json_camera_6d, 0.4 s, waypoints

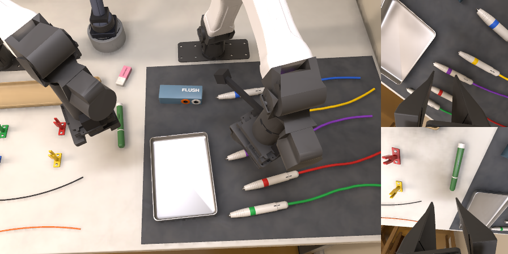R -209 -18 743, 12 54 83, 89 -43 15, 42. L 109 8 723, -11 39 91, 83 -46 30, 38. Camera 758, -4 -44 -90
{"right": {"position": [-0.209, -0.018, 0.743], "rotation": [-0.439, -0.721, 0.537, 0.890, -0.432, 0.148], "gripper": 0.042}, "left": {"position": [0.109, 0.008, 0.723], "rotation": [-0.540, -0.795, 0.277, 0.834, -0.461, 0.303], "gripper": 0.038}}

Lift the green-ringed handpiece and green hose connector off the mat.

{"right": {"position": [-0.187, 0.010, 0.724], "rotation": [-0.700, -0.426, 0.573, 0.663, -0.687, 0.298], "gripper": 0.042}, "left": {"position": [0.141, 0.062, 0.710], "rotation": [-0.818, -0.571, 0.074, 0.531, -0.698, 0.481], "gripper": 0.038}}
